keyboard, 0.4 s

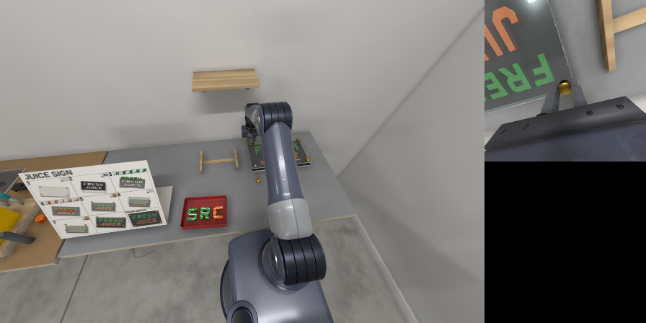R 53 692 677, 0 100 0, -99 0 -11, 25. Base. Head -8 52. Camera 749, 0 79 61, 100 0 0

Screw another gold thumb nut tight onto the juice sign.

> e48 x10
